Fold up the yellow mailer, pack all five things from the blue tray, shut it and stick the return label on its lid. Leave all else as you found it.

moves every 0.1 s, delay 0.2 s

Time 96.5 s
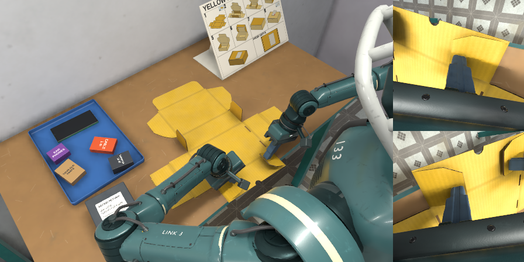C552 R556711388465591477424458450000e648644416 L528717372535591523424542451000e464650301

L481473489
L483475490
L490485494
L497495498
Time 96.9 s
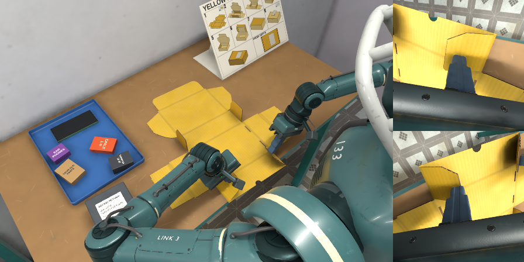C552 R558707390465591476424458450000e650642416 L522710368535591523424542451000e460645295

hold
hold
L500501500
R502495501502500497540 L501499503500503502540
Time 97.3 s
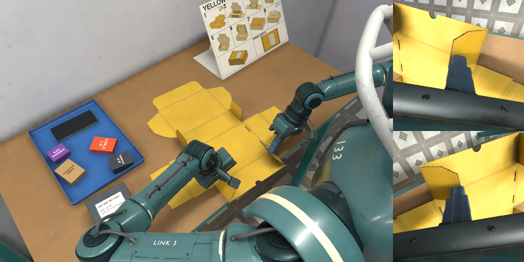C552 R558707390465591476424458450000e650642416 L520706366535591523424542451000e459643293

R510479505508499488540 L504493511500512508540
R518467507513499480540 L507488518501521513540e506490540
R524469501515500477538e472476513 L507490520502525514540e508488541
R525477495514500479500 L506495521504526512540
